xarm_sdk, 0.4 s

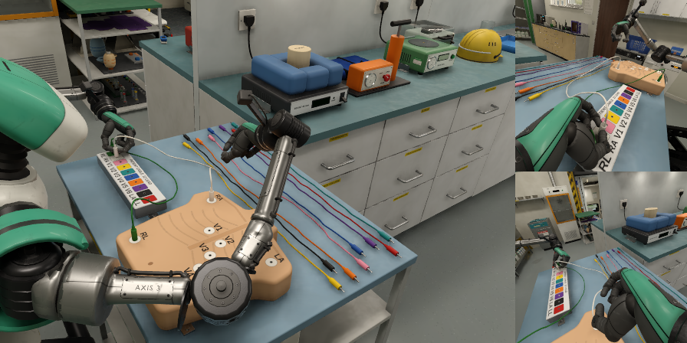R 535 -68 1029, -53 44 -73, 64 77 0, 5, tips 18 33 107, 18 62 108, 7 43 74, -10 40 66, -21 39 59. L 396 298 889, -46 -58 -67, -76 65 -3, 1, tips 19 -35 107, 18 -57 108, 6 -45 62, -10 -43 56, -22 -42 51. Base. Camera 95 -792 1523, 51 68 -53, 82 -57 5
right.set_servo_cartesian([534.7, -68.1, 1029.1, -179.9, -43.4, 140.2])
right.set_gripper_position(42)
right.move_thumb(17.6, 32.6, 106.5)
right.move_index(18.1, 61.7, 107.6)
right.move_middle(6.5, 43.0, 73.9)
right.move_ring(-9.8, 39.8, 66.4)
right.move_little(-21.5, 39.4, 59.3)
left.set_servo_cartesian([395.7, 297.7, 888.9, -177.5, -47.6, -132.0])
left.set_gripper_position(10)
left.move_thumb(19.2, -35.3, 106.7)
left.move_index(18.3, -57.5, 108.2)
left.move_middle(6.5, -45.4, 62.3)
left.move_ring(-9.8, -43.2, 55.6)
left.move_little(-21.9, -42.2, 50.6)
base.move(0.0, 0.0, 0.0)

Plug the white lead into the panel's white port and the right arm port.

right.set_servo_cartesian([534.8, -67.7, 1029.2, -179.9, -43.4, 140.2])
right.set_gripper_position(46)
right.move_thumb(17.5, 32.5, 106.6)
right.move_index(18.0, 61.8, 107.8)
right.move_middle(6.5, 43.2, 73.2)
right.move_ring(-9.9, 39.8, 66.4)
right.move_little(-20.9, 39.6, 58.7)
left.set_servo_cartesian([396.0, 297.7, 888.5, -177.7, -47.6, -131.9])
left.set_gripper_position(0)
left.move_thumb(20.4, -55.1, 94.4)
left.move_index(22.5, -39.4, 96.3)
left.move_middle(6.5, -45.2, 62.4)
left.move_ring(-9.9, -43.4, 55.5)
left.move_little(-21.2, -41.4, 51.1)
base.move(-0.1, 0.0, 0.0)
